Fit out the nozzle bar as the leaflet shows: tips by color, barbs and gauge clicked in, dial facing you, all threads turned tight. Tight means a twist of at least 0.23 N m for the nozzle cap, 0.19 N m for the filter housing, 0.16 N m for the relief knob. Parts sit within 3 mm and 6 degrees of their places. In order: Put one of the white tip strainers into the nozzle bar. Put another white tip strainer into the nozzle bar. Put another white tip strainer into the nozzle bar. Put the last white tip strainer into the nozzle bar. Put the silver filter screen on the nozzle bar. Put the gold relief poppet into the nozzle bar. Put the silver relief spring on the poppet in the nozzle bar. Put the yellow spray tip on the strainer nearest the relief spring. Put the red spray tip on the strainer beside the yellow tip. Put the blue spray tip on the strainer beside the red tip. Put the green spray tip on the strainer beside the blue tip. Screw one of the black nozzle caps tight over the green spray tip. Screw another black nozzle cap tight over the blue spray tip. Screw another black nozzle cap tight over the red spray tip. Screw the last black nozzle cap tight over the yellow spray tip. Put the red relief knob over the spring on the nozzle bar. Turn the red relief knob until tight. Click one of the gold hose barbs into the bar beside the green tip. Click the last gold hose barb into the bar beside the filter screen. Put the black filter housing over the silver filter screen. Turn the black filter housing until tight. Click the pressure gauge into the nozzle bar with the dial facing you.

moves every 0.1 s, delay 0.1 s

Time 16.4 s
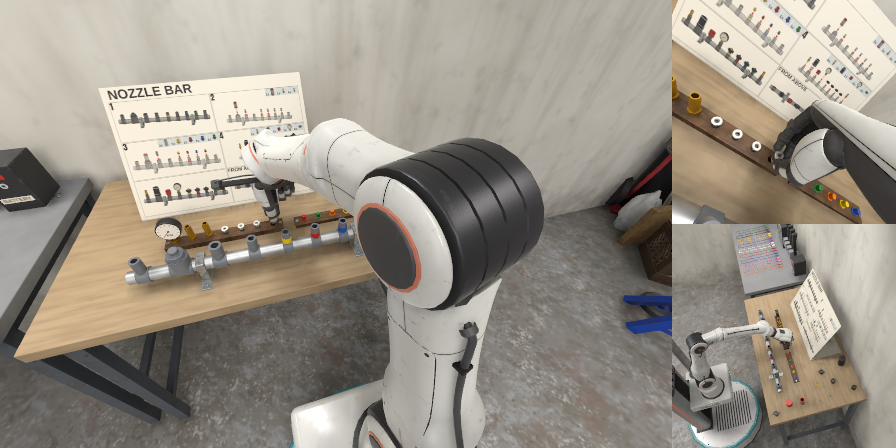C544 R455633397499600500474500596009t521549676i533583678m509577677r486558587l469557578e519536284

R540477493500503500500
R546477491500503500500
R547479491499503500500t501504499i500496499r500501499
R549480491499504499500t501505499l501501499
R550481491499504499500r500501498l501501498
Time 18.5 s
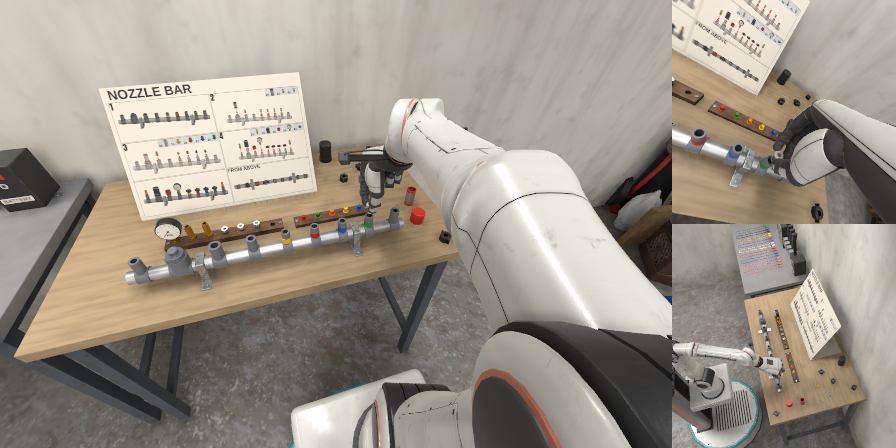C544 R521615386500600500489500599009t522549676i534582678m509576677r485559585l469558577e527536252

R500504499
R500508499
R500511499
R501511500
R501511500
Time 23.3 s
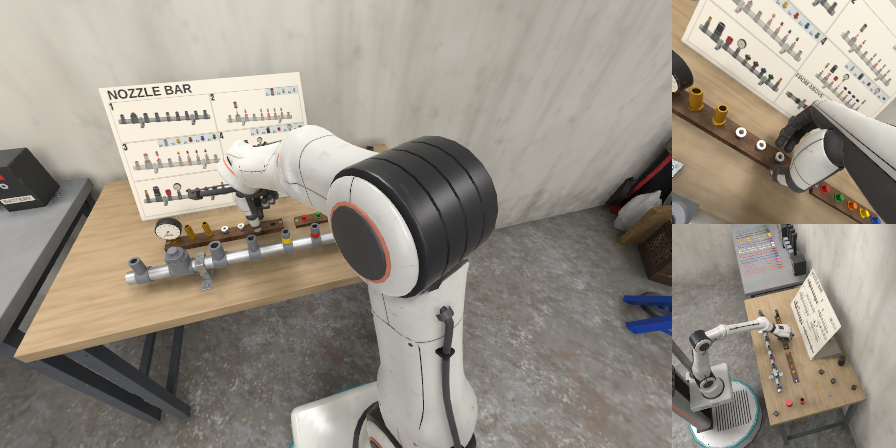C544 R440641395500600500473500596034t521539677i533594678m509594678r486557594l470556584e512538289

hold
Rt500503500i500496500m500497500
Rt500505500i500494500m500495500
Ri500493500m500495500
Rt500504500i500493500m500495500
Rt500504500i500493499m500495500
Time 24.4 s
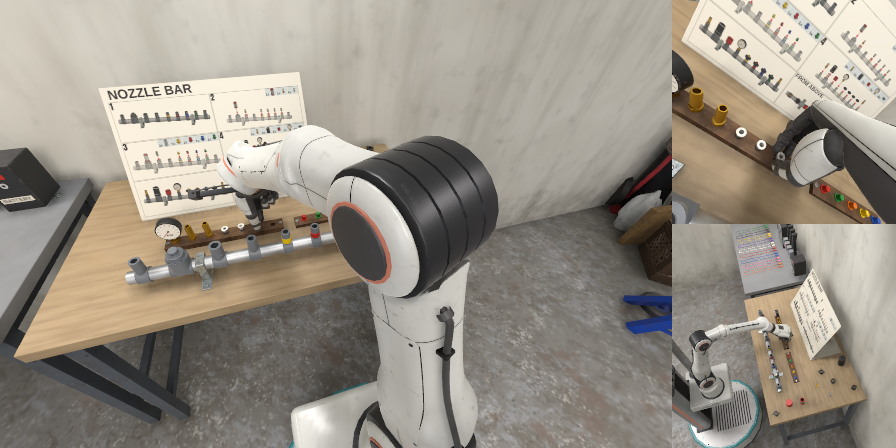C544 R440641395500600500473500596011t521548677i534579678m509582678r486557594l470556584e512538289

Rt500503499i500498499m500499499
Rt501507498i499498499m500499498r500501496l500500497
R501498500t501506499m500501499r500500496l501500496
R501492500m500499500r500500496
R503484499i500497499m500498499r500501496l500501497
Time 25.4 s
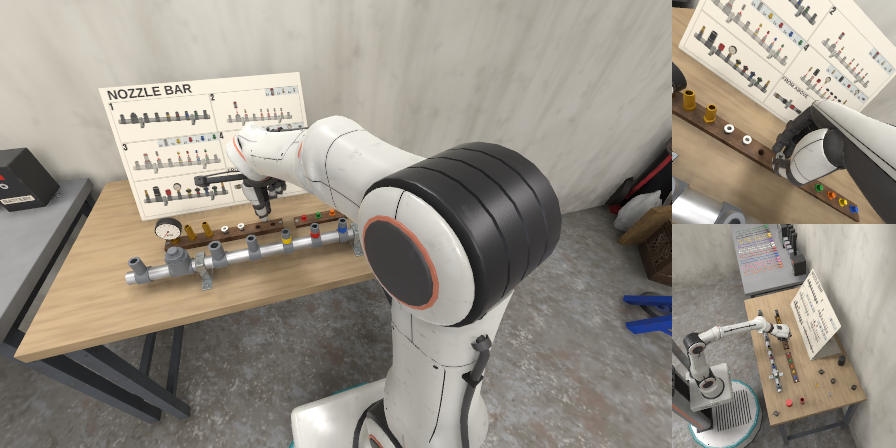C544 R452628392500600500473500596009t521549677i534578678m509581678r486558587l469557579e522535277

R551478488r500501498l501501498
R551480488t501505499m500497499r500500498
R551481488
R551483488
R552485488
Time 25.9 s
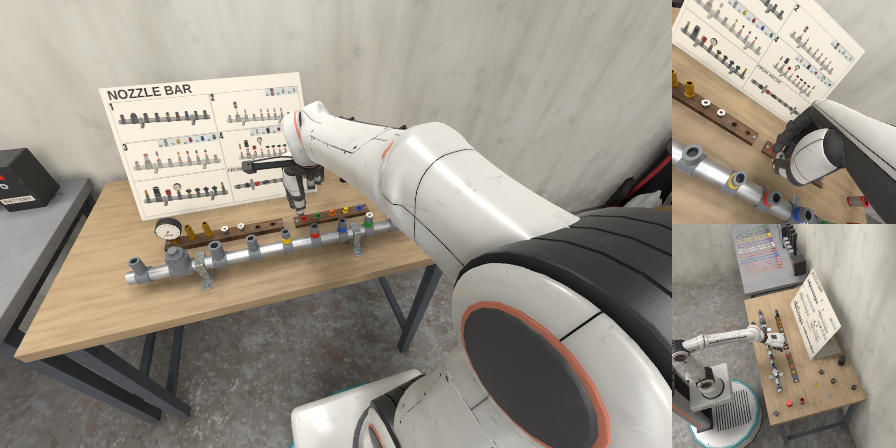C544 R482616385499600501473499596009t521549677i534578678m509580678r486559584l470558576e531535259

R550490488
R547495489
R533503493
R519508496
R508507498
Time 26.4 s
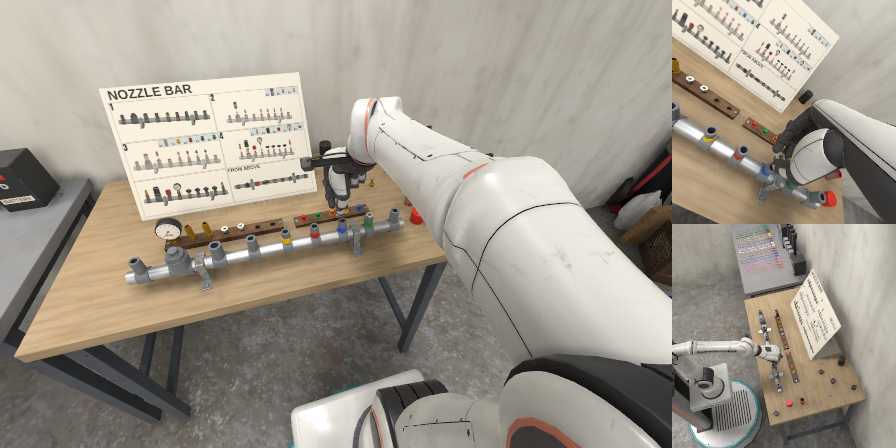C544 R502615381499600500473499596009t521549677i534578678m509580678r486559584l470558576e530537249

Rt501505499m500498500
Rt501504499m500499500
Rr499500501l500499501
Rm500498499
hold
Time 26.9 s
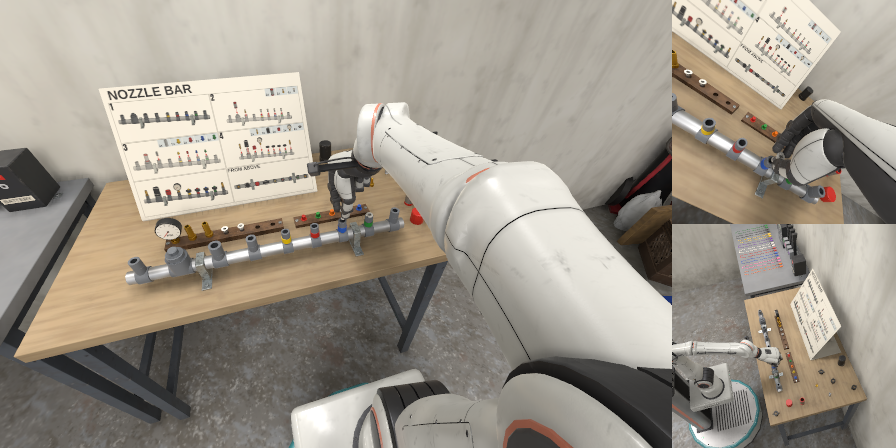C544 R502616380500600500473500596009t521549677i534578678m509581678r486559585l469557577e530537249

hold
R500503500
R499507499
R499510499
R500511500
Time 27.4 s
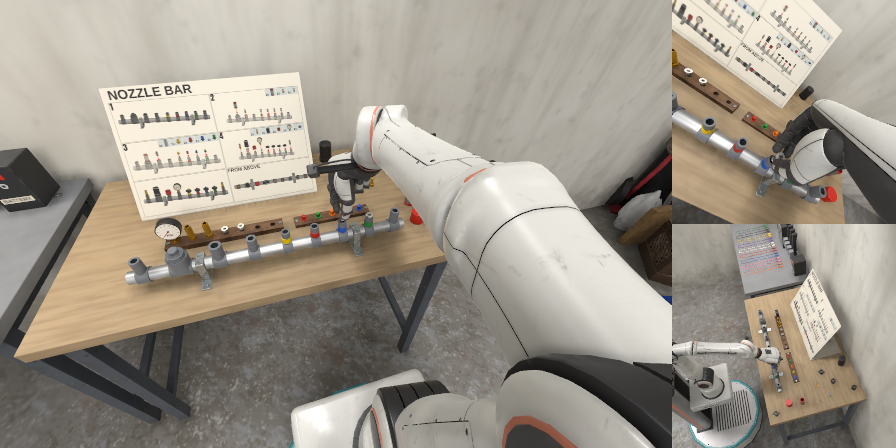C544 R502618380500600500473500596009t521549677i534578678m509581678r485559585l469557577e530536250

R500510500
R501508500
R501505499
hold
hold
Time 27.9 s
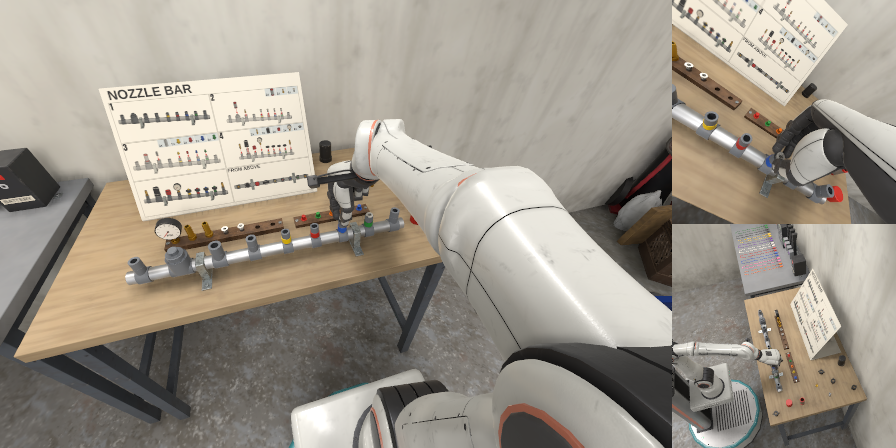C544 R502622380500600500473500596009t521549677i534578678m509581678r485559585l469557577e530536250

R500499500
Rt501504499i499498499
Rt500501500i500499500m500499500
R501500500500499500500t500499500i500501500m500501500
Rt500499500i500501500m500502500
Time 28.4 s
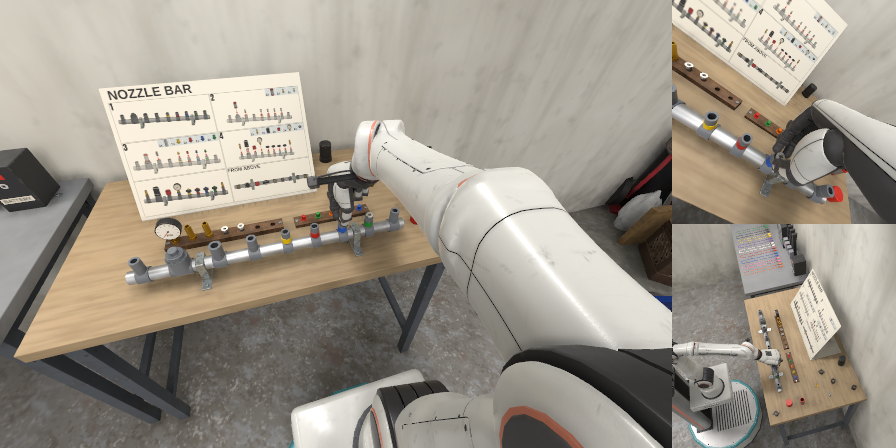C544 R502622380500600500473500596010t521548677i534579678m509581678r485559585l469557577e530536250

Rt500498500i500502500m500502500
R500499500t500498500i500503500m500503500
R500498500500499500500t500495500i500507500m500506500r500500501l500500501
R500492500t500490500i500513500m500511500r500500503l501499503
R498486500t500493500r500501504l501498504
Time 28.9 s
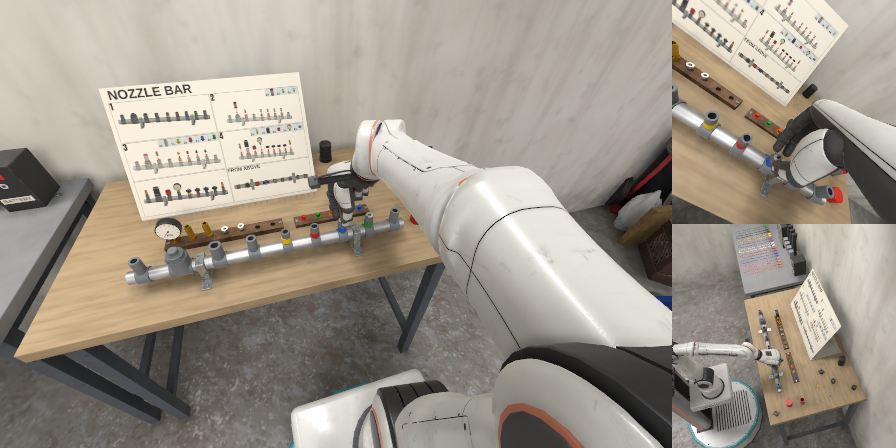C544 R502622380500600500471500596021t521544677i534585678m509587678r486558586l469557578e530536250

R488484502r500500503l501498504
R476487504r500500503l501500502
R463494506r500500503l501500502
R454501507r500500502l501500502
R450507507t500501500r500499502l500500502
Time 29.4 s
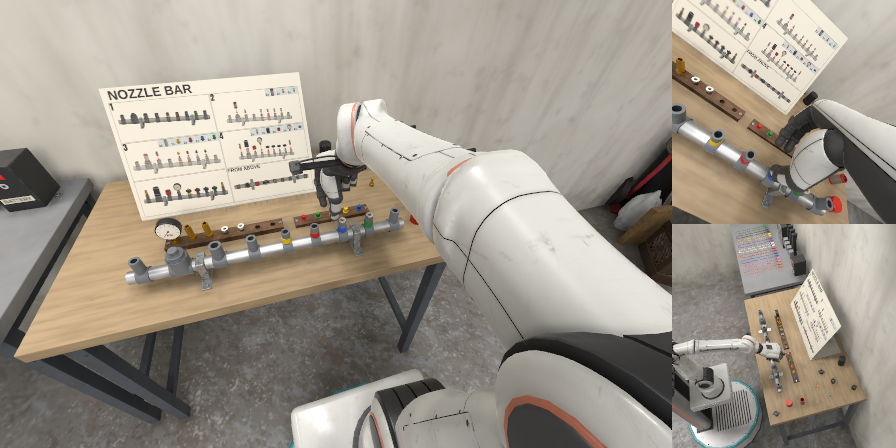C544 R489616382500600500471501596034t521538677i534594678m509594678r486559592l470555583e531535256

R451509507501501501500
R450512507r500499501
R452513507r500499501
R452515507
R452516507
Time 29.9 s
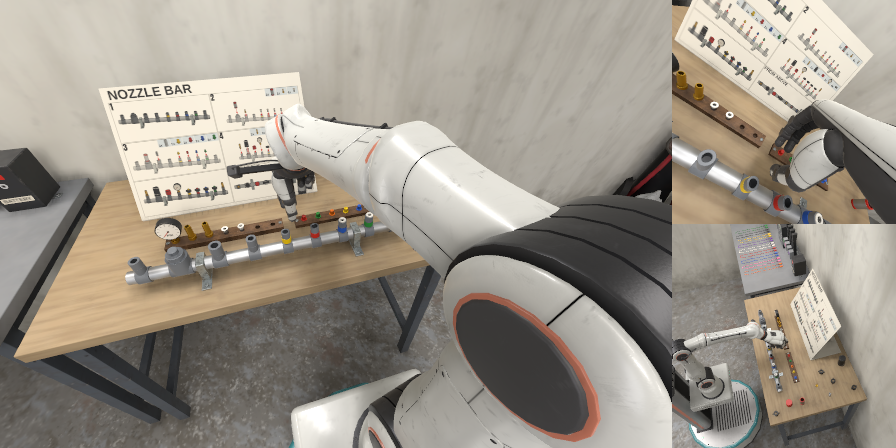C544 R463622386501600500472500596034t521539677i534594678m509594678r486557594l469555585e526535271

R453516507
R454517507
R457518507
R460518506
R470515504
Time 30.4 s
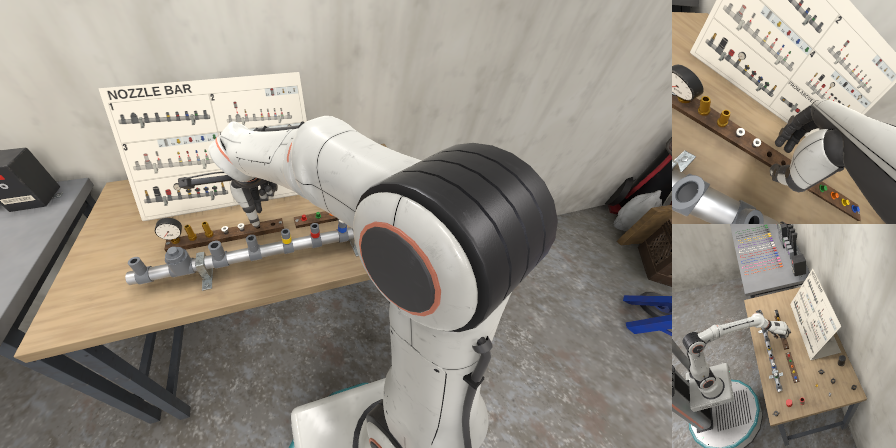C544 R437631390501600500472500596034t521539677i534594678m509594678r486557594l469555585e513538286

R484510502
R495504501
R500501500
hold
hold
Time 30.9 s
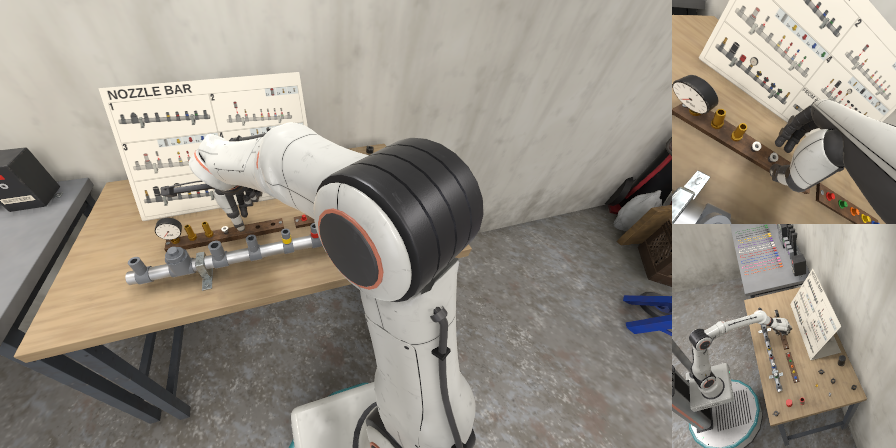C544 R430635391500600500472500596034t521539677i534594678m509594678r486557594l469555585e510539288

hold
R501499500
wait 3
R499503501
R497508502
R498512501
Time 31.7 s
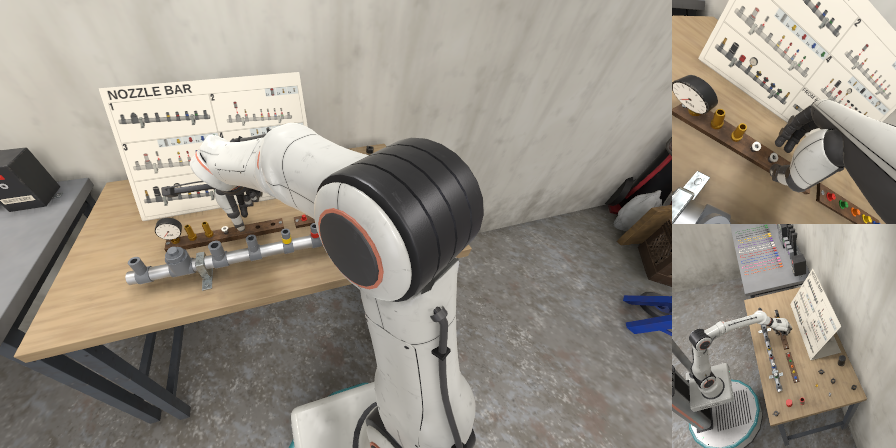C544 R430637392500600500472500596034t521539677i534594678m509594678r486557594l469555585e509539289

R500511500
R501506499
hold
hold
R501499500
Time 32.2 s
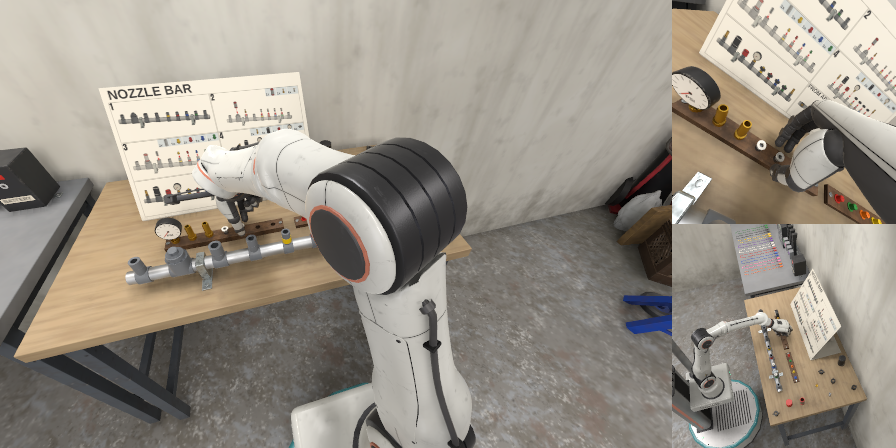C544 R429641392500600500472500596034t521539677i534594678m509594678r486557594l469555585e508540290

Rt500504500i500496500m500496500
Rt500506500i500494500m500494500
Rt500506500i500494500m500494500
Rt500505500i500494500m500494500
Rt500505500i500494500m500494500
Rt500505500i500494500m500494500
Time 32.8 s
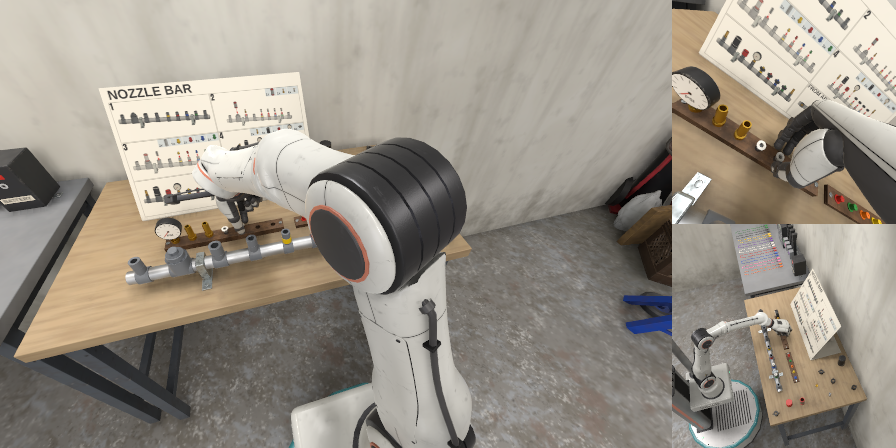C544 R429641392500600500472500596018t521546677i534586678m509586679r486557594l469555585e508540290

Rt500505500i499494500m500494500
Rt500501499i499494499m500493499
Rt500504499i499498499m500498499r500500499l501500499
Rt501508498i500498499m500499498r500500496l501501497
R501498499r500500496l501501496
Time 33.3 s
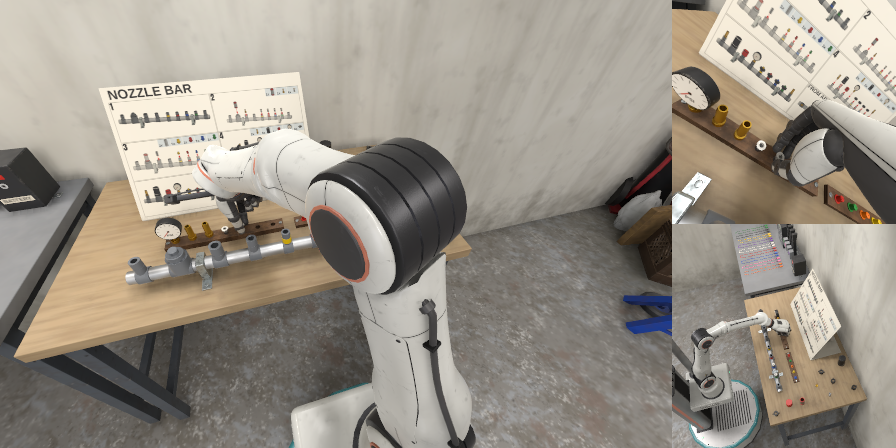C544 R429641392500600500472500596011t521548677i534580678m509580679r486557593l470555584e508540290

R501492499r500500496l501501496
R503484499t500505498i499497499r500500496l500501496
R511478497
R521475494r500501497l500501497
R532474490
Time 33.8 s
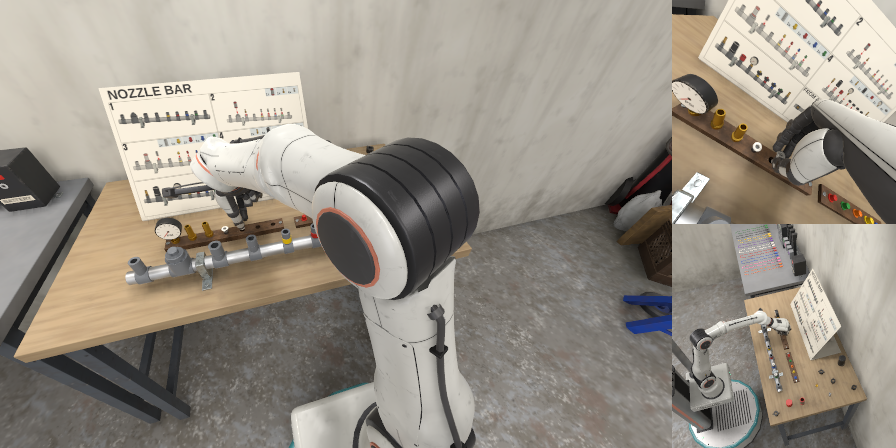C544 R434633391500600501472499596008t522551676i534581678m509581678r486557586l469557578e513538286

R540474488t500503499r500502498
R544476486
R545477486
R546478486
R546480486
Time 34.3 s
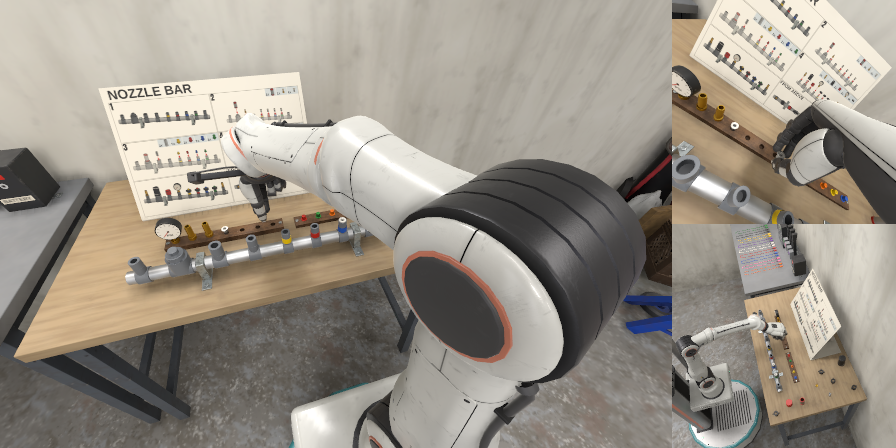C544 R454621385499600501472499596008t522551676i534581678m509581678r486559585l469558576e527535269

R547483485
R547485485
R546490486
R542495488
R529503492
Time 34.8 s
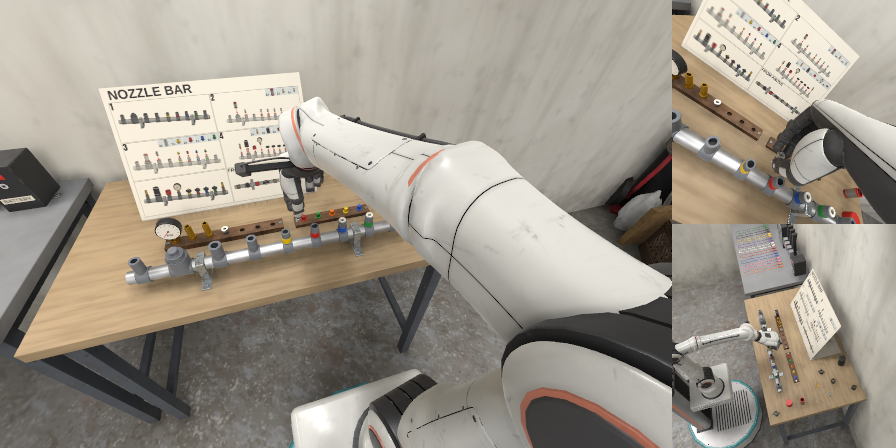C544 R480613377499600501472499596008t522551676i534581678m509581678r486559585l469558576e534536252

R516508496
R506506499
R502502499499501499500
hold
hold
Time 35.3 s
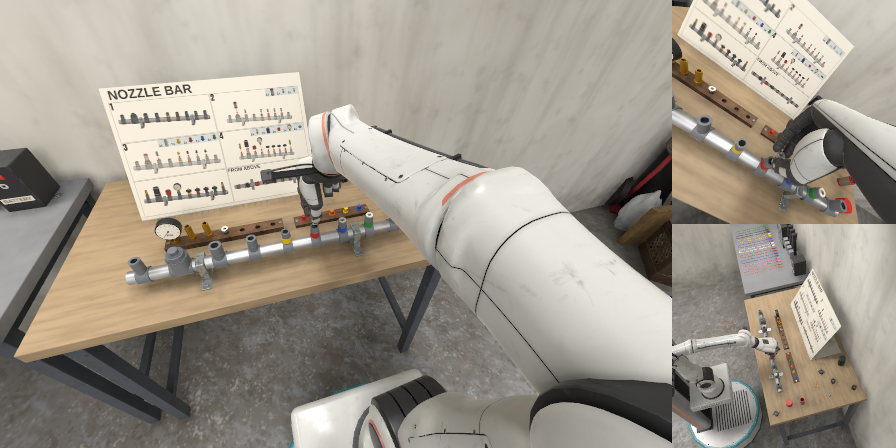C544 R484616375499600500473500596008t522551676i534581678m509581678r486559585l469558576e535537250

hold
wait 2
R500503499
R499507498
R499510499
R500511499
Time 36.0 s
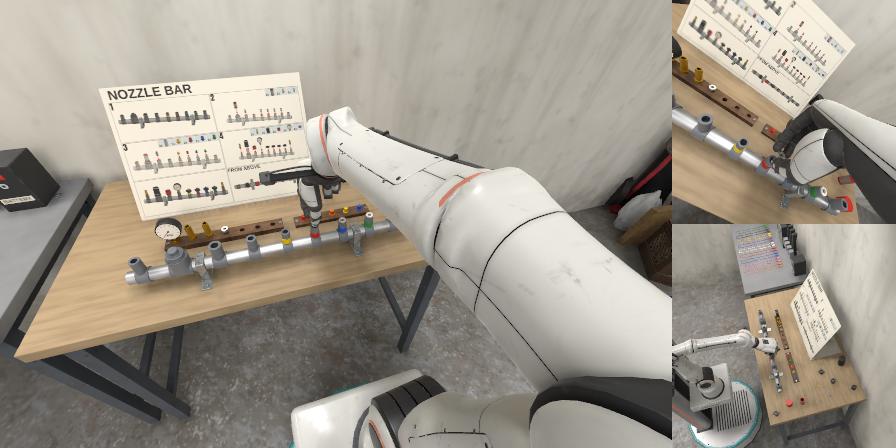C544 R484618375500600500473500596008t522551676i534581678m509581678r486559585l469558576e535537250

R500511499
R500509500t500503500m500498500r499501499
R500505500t500502500
hold
Rt500504499
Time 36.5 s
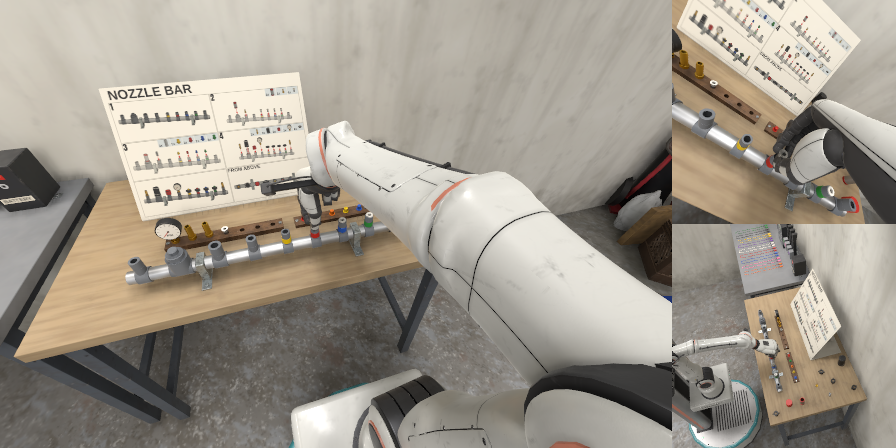C544 R484622375500600500473500596005t522553676i533579678m509579677r486559584l469558576e534537251

Ri500499500
R501501500
R501499500i500498499
R502497500
R502495501
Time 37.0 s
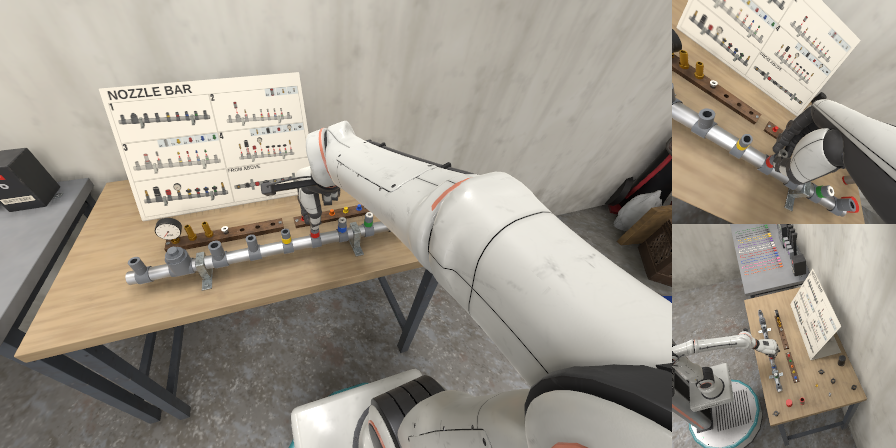C544 R484622375500600500473500596004t521553676i534578677m509579678r485560584l469558576e534537251

R502494502
Rm499498499
hold
hold
Ri499500500
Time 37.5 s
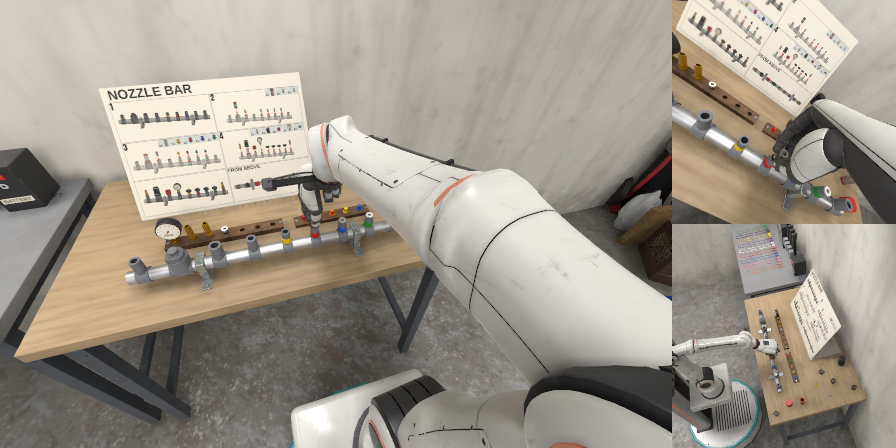C544 R484620376500600500473500596003t521554676i534578677m508579677r485560584l469558576e534537251

Rt500502500r500500501
Rr500499501l501500501
hold
Rr500500501
hold
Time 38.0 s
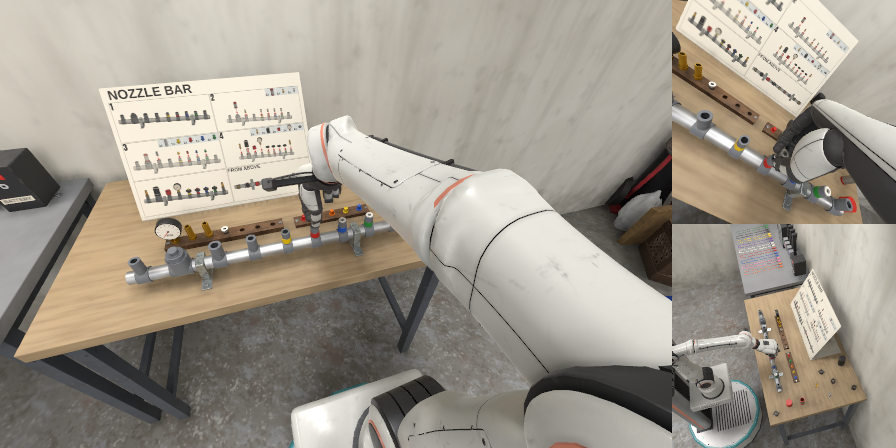C544 R484620376500600500473500596003t521554676i533578677m508579677r486559585l470558577e534537251

hold
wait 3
R500500500
hold
hold
R500502499501500498500
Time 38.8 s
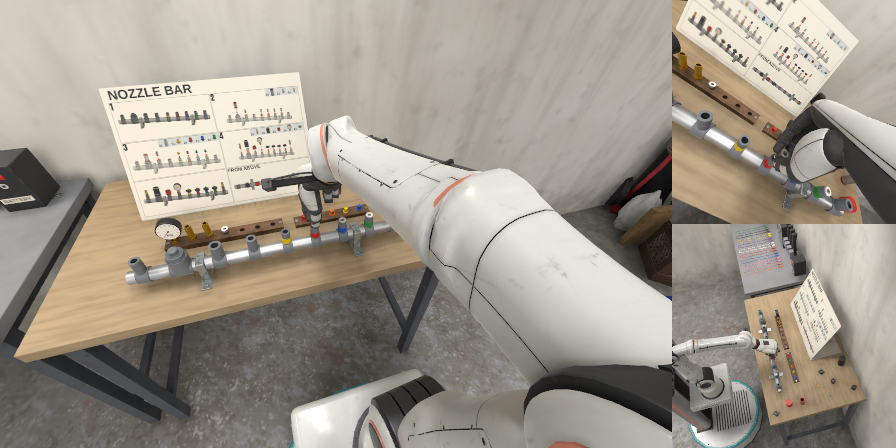C544 R484620376500600500473500596003t521554676i533578677m508579677r486559586l470558577e534537251

R500504498503500496500
R500505499
R500505500501500499500
R500504500500500499500
hold
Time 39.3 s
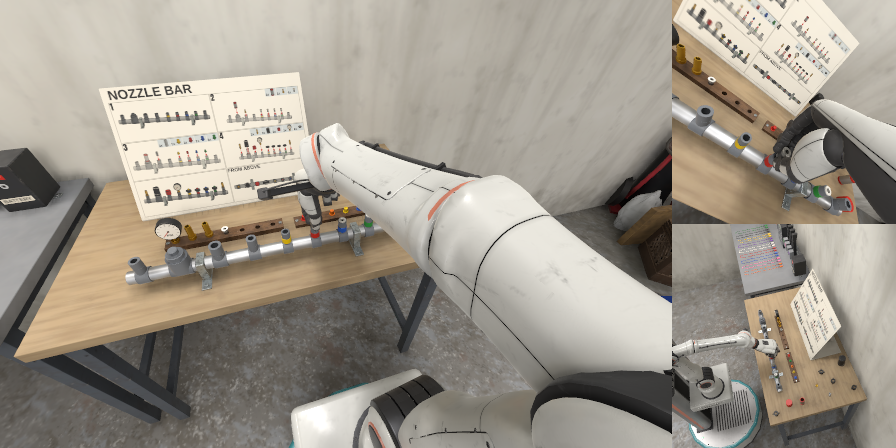C544 R484622375504600503473498596003t521554676i533579677m508578677r486559586l470558577e535537251

hold
Rt500503499i500499500
Rt500504499r500500499
R501500499i500498500l500500499
R501499498r500500498
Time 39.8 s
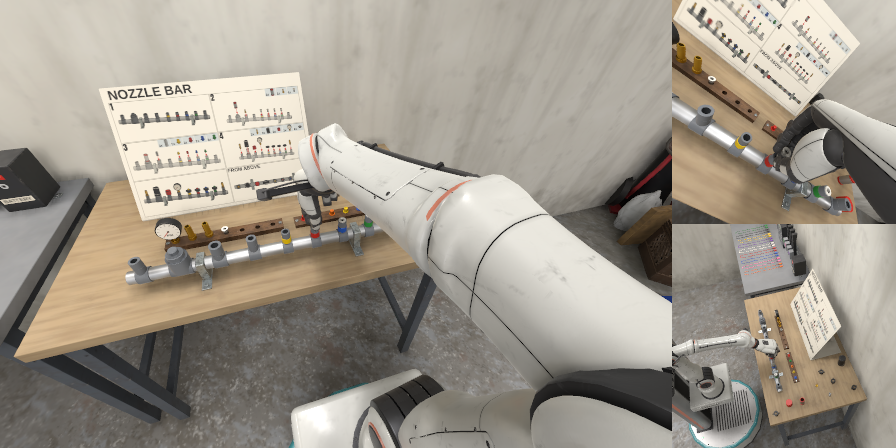C544 R484622375504600503473499596003t521555676i533579678m508578677r486559585l469558577e535537250

R501500497
R501501497
hold
R500501499m501497499
hold
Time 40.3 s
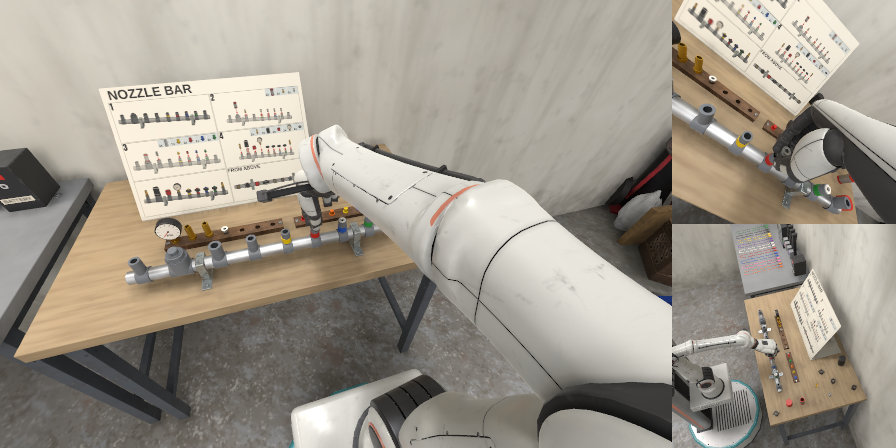C544 R485622374504600503473498596003t521555676i534579678m509579678r486559584l469557576e536537250

hold
hold
hold
R500499500
R500497501499500501500
R500495501499500502500
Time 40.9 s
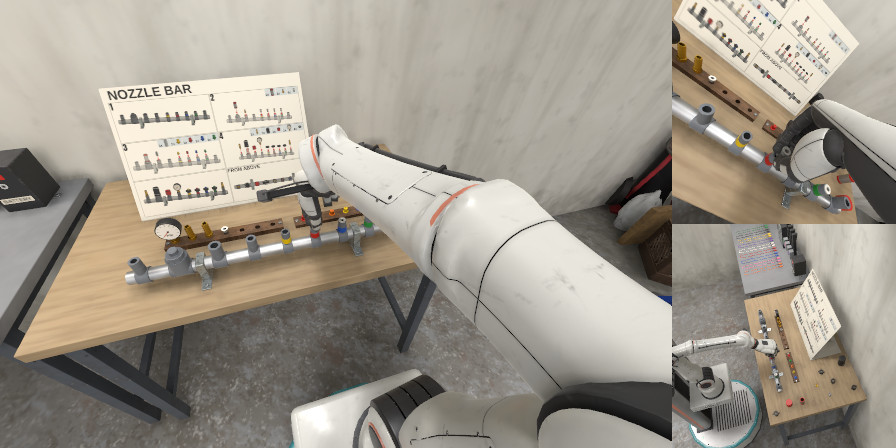C544 R485622375504600503473498596003t521555676i534579678m509579678r486559584l469557576e535537250

R500493501499499503500
R501493501498500502500t501502499
R501494501498500502500r500500501l501500501
R501497500m499499500
Rt500503499r500500501
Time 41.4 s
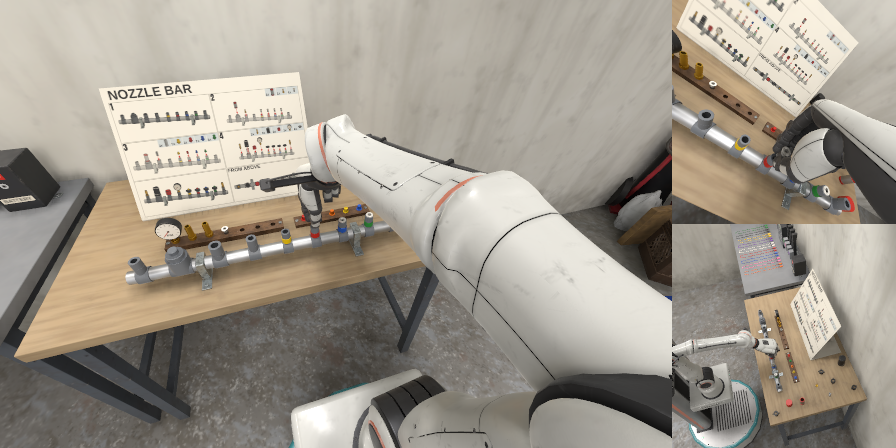C544 R484619375500600500472500596003t522554676i533578678m509578677r486559585l469557577e534537250

hold
hold
hold
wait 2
R500501498502500500500
R500502497505500499500
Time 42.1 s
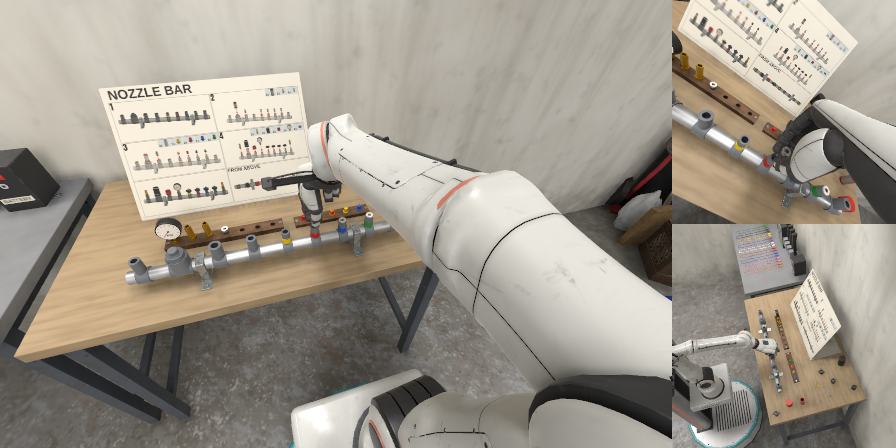C544 R485619375500600501472499596003t521554676i533578678m508578678r486559585l469557577e535537249

R500504497
R500505498502500499500
R500506500
R500505500
hold
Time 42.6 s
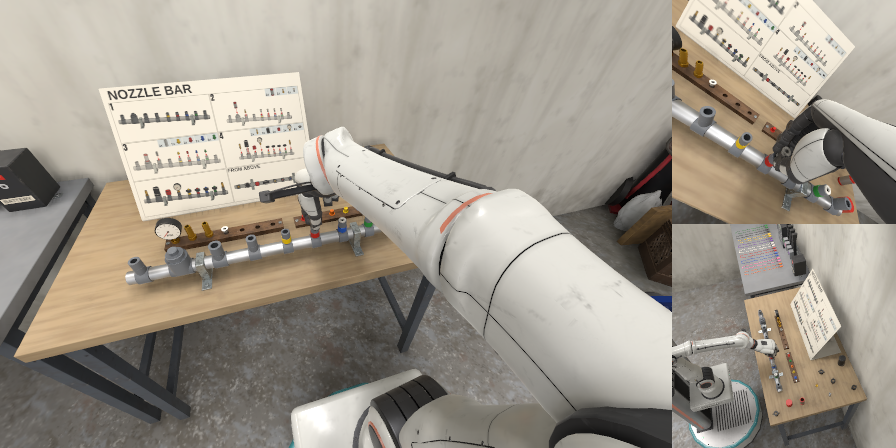C544 R484622374502600505473496596003t521554676i533578678m508578678r486559585l469557577e536537248

Rt500504499i500498499
Rm500499500
Rr500500499l500500499
hold
R501502499
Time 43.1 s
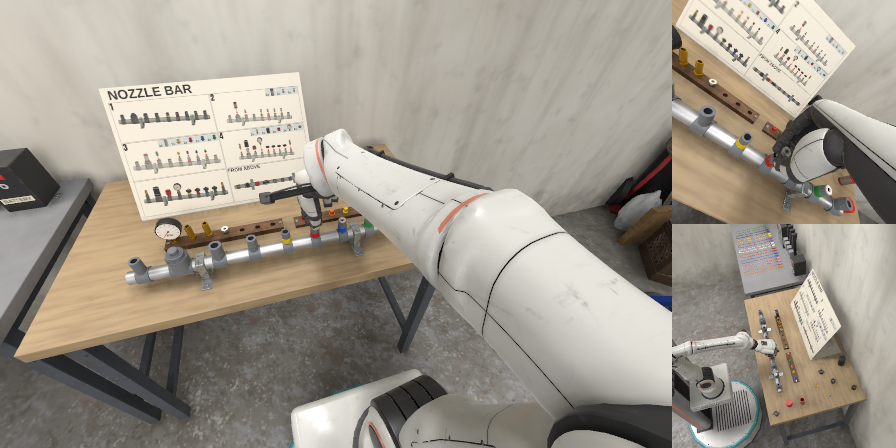C544 R484622374502600505472495596002t521555676i534578678m508578677r486559584l469557576e536537248

hold
hold
R501502499t500502500i500499500
Rt500499500i500499500m500499500
Ri500501500m500501500
Rt500499500i500502500m500502500
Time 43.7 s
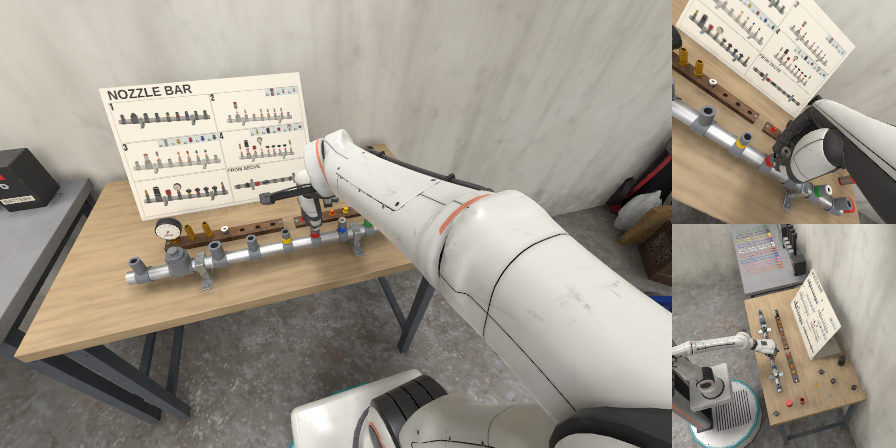C544 R484622374502600505472495596004t521553676i534578678m508578677r486559584l469557576e536537248

Rt500499500
hold
Rm500502501
Rt500501500
hold
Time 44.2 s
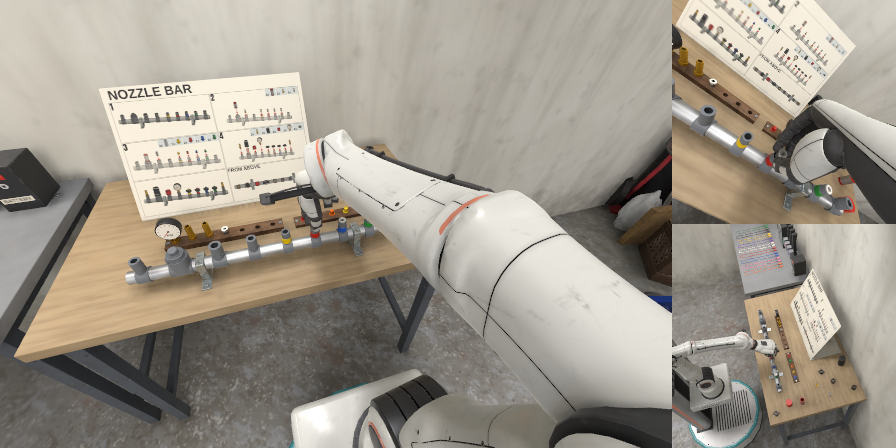C544 R484622374502600505472495596006t521552676i534580678m508579677r486559584l469557576e536537248

hold
Rm500503502
hold
Rt500495500i500505500m500509502r500500501l500500501
R501502500t500489500i500511500m500517502r500498504l500499502
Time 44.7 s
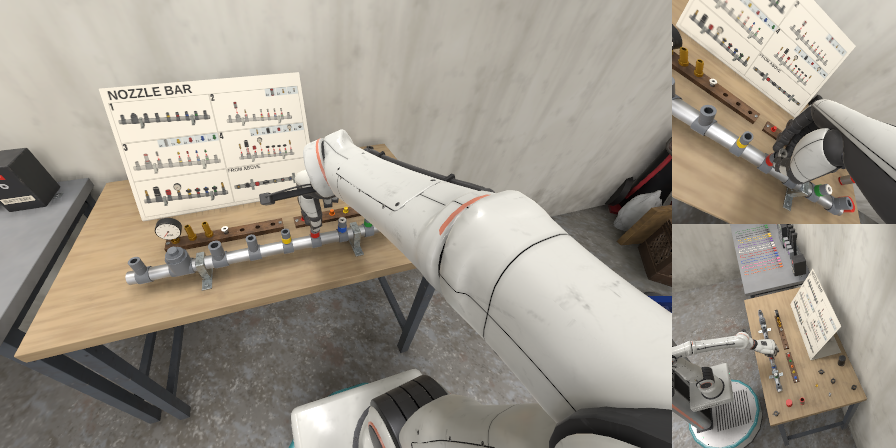C544 R484622374502600505472495596007t521552676i534581678m508580677r486559584l469557576e536537248

R501502500500501500500t500487500i500512500m501521501r500499507
Rm501513500r500499507l501500502
Ri500504500m500501499r500500503l501500502
Rm500496500r500500502l501500502
R500495500500501500500m500496500r500500502l500500502
